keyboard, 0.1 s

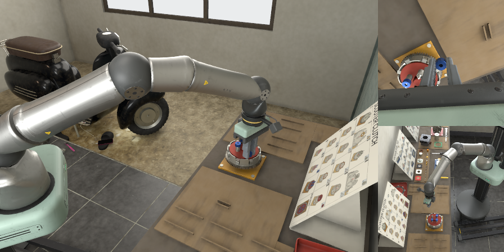R 175 590 719, 0 100 0, -78 -1 -63, 18. Base. Camera 1506, -2 56 83, 100 3 0

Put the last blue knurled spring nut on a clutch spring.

> d3 f2 w19 q13 x6
